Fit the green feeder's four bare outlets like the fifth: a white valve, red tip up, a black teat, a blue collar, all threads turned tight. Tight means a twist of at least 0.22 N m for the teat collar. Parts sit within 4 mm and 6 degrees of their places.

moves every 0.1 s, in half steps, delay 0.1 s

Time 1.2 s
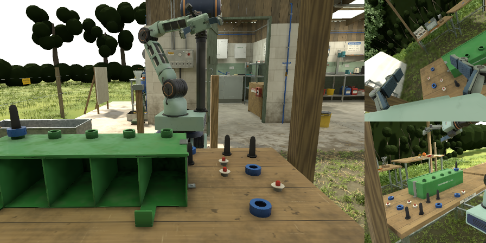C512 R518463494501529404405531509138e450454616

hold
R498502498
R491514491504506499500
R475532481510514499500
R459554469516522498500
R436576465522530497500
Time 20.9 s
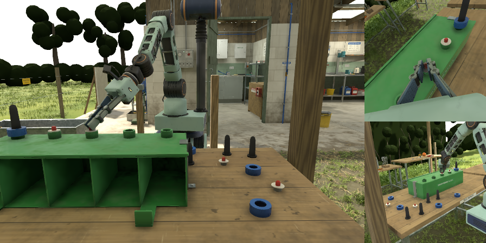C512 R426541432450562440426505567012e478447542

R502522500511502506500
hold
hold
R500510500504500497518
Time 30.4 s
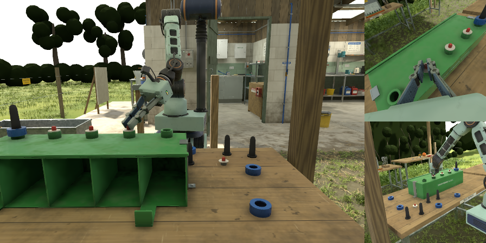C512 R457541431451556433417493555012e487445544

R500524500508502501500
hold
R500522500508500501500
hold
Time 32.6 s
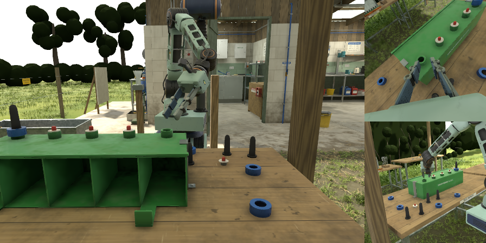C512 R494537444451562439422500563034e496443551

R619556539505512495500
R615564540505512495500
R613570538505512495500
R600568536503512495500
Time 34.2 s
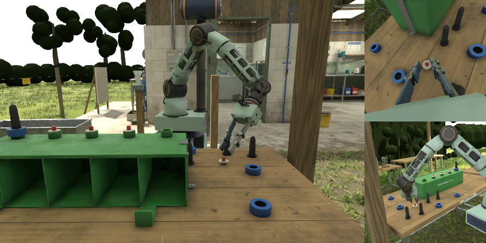C512 R539572457445569452435501576028e523465526

R491522491
R495510497
R498504498
hold
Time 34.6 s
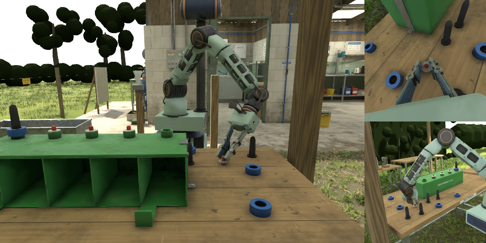C512 R537578455445569453435500576025e523467523

hold
hold
R500500500500500500482
hold
hold
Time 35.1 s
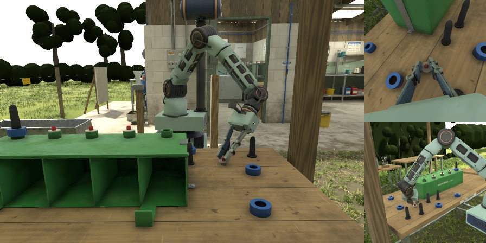C512 R537578455445569453435500576024e523467523

hold
hold
hold
R495486497
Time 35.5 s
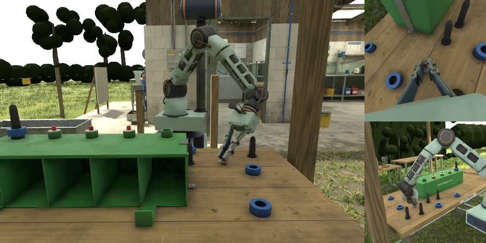C512 R537578455445569453435500576012e523467523

R484464488
R469440480500494500500
R458416472500486500500
R451400467500480500500
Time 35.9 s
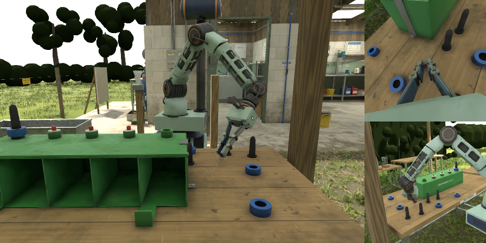C512 R533571452446569452433500575012e519463526

R444394464500478500500
R436398463500476500500
R428402460500476500500
R417416459500476502500
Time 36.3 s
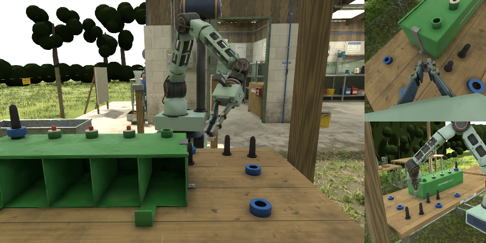C512 R521549445455569444422500563012e505450538

R405434459500476502500
R397452460498476500500
R397472460498478500500
R410490466498482500500
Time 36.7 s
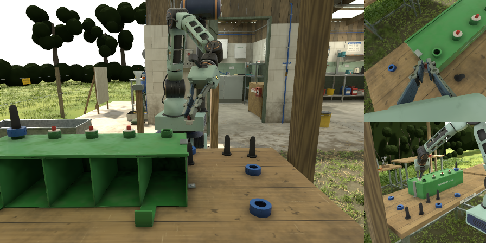C512 R501534436465569437412500548012e493443551

R432500475500488500500
R458502486500494502500
R483500492
hold
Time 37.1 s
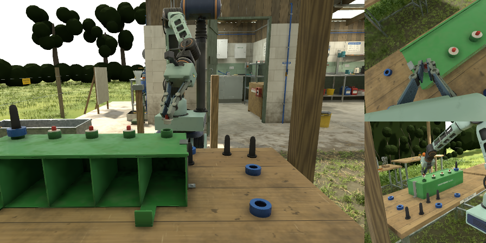C512 R486533431472569434408500539012e489442553

R500500500500500500500
hold
hold
R500520500
R502536500
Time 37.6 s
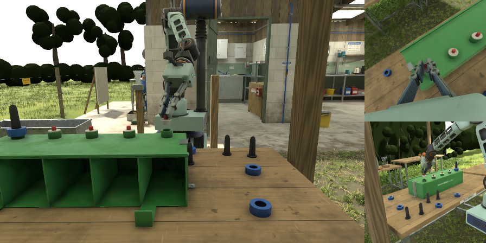C512 R485533430472569433408499539012e489442553

R500536500
R500522500
R500512502
hold
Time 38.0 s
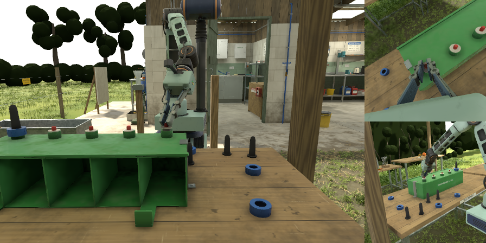C512 R485539430472569433408499538012e489443549

hold
hold
R496510501494500485500
R494520503490500475500
R498518502497500494500
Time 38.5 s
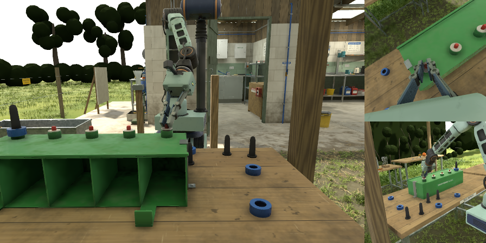C512 R485541430474569432408504539012e489443550

R504520501511500519500
R508522499519500534500
R506522499516500530500
R500522500502500498500
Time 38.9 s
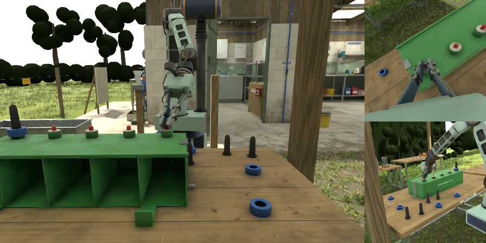C512 R485541430471568433408499539012e490444547

R494522503489498465500
R496520503494498475500
R502520502507502503500
R502520502509502509500
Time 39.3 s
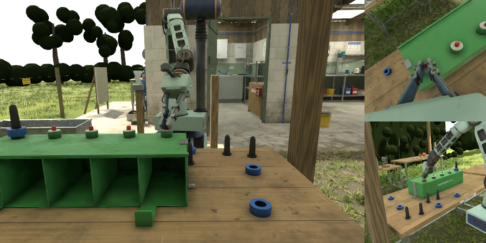C512 R485542431476568430407505537012e489443549

hold
R502518502504500499500
hold
hold
